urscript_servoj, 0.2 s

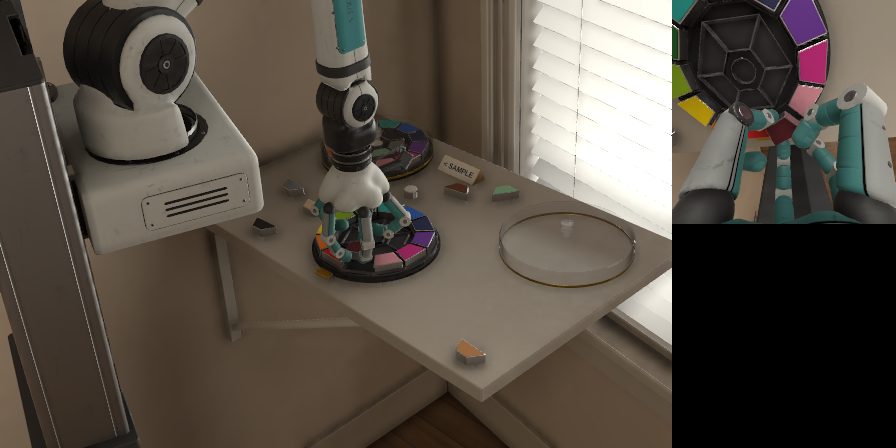R joints -26 48 129 10 3 147, 370 154 51, -1 0 -100, -65 -76 0, 29, tips 0 -24 147, 26 -9 108, 13 17 146, -13 17 147, -25 -9 108. Torso joints 874. Base. Camera -103 -1139 956, 27 80 -53, 93 -37 -8
servoj([-0.4539, 0.8464, 2.2540, 0.1669, 0.0438, 2.5692])
rq_move(208)
set_thumb([0.000, -0.024, 0.147])
set_index([0.026, -0.009, 0.108])
set_middle([0.013, 0.017, 0.146])
set_ring([-0.013, 0.017, 0.147])
set_little([-0.025, -0.009, 0.108])
set_torso([0.874])
set_base([0.000, 0.000, 0.0000])

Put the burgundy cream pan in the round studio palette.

servoj([-0.4526, 0.8764, 2.2415, 0.2341, 0.0197, 2.5094])
rq_move(232)
set_thumb([0.000, -0.016, 0.143])
set_index([0.026, -0.009, 0.109])
set_middle([0.010, 0.012, 0.143])
set_ring([-0.010, 0.011, 0.144])
set_little([-0.026, -0.008, 0.109])
